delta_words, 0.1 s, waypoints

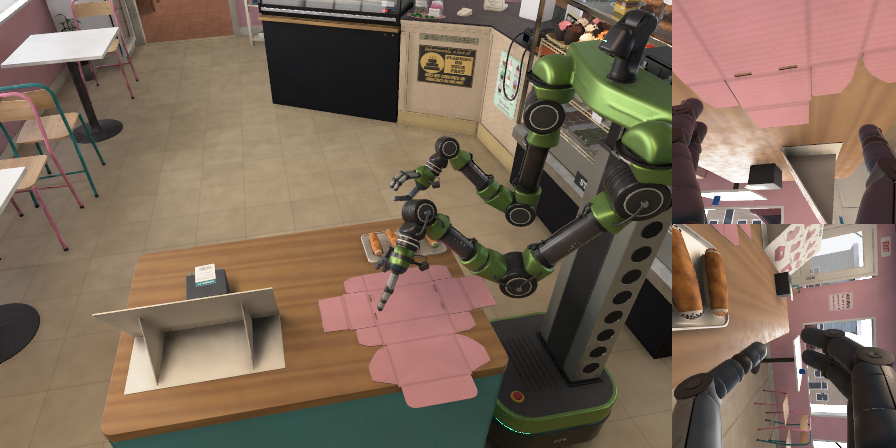R 164 973 1407, -86 16 -48, -17 -98 -2, 32, tips 0 -25 145, 12 24 146, -12 24 146. L 83 1000 989, -43 90 0, -9 -4 -100, 126, tips 0 80 143, 12 -79 144, -12 -79 144. Base. Camera 1123, -3 62 79, 100 4 0

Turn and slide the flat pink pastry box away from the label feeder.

R near 1 tipright 1t500500500i500500500m500500500 L left 70 down 20 away 10 tipaway 2 ccw 7 tipright 5t500500500i500500500m500500500 B501500500
